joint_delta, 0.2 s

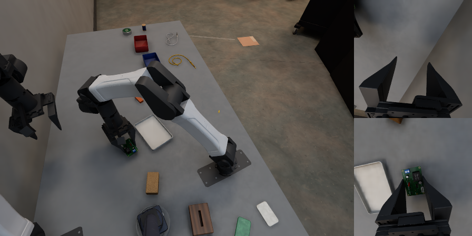R joints 46 45 68 81 82 33, 276 -8 30, -27 -7 -96, -20 98 -2, 44. L joints 11 24 74 82 87 12, 386 218 131, 0 -5 -100, -1 100 -5, 75. Camera -93 -32 637, 54 -26 -80, -43 -90 0

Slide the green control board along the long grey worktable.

R500510510482499500495
